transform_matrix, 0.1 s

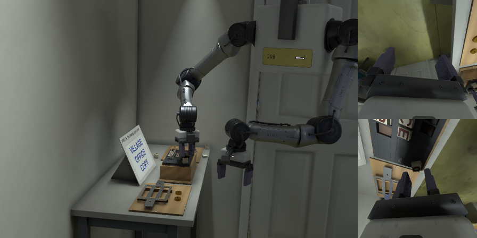R 277 -342 126, 0 0 -100, -87 49 0, 33. L 449 -2 138, 0 0 -100, 0 -100 0, 94. Base. Camera 1644 666 612, -78 -60 -19, -62 79 3
right matrix: -0.494 -0.870 0.000 0.277 -0.870 0.494 0.003 -0.342 -0.002 0.002 -1.000 0.126; gripper: 0.033
left matrix: 1.000 0.000 0.000 0.449 0.000 -1.000 0.000 -0.002 0.000 0.000 -1.000 0.138; gripper: 0.094
base: 0.000 0.000 0.000

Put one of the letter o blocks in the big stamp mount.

right matrix: -0.494 -0.869 0.000 0.276 -0.869 0.494 0.004 -0.342 -0.003 0.002 -1.000 0.112
